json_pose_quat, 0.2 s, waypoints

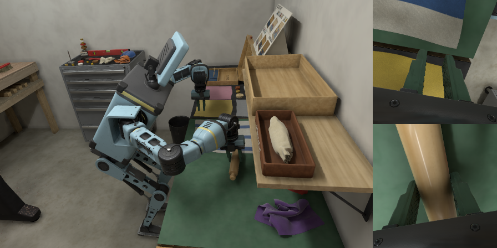R 584 -263 51, 17 -1 -99, 98 -11 17, 40. L 387 176 92, 1 1 -100, -100 5 0, 22. Base. Camera 541 -1221 833, -16 84 -52, 99 13 -8
{"right": {"position": [0.584, -0.263, 0.051], "rotation": [0.062, 0.743, 0.663, 0.060], "gripper": 0.040}, "left": {"position": [0.387, 0.176, 0.092], "rotation": [0.005, -0.690, 0.724, 0.002], "gripper": 0.022}, "base": [0.000, 0.000, 0.000]}

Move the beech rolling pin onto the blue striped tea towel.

{"right": {"position": [0.560, -0.231, 0.053], "rotation": [0.061, 0.734, 0.674, 0.059], "gripper": 0.001}}
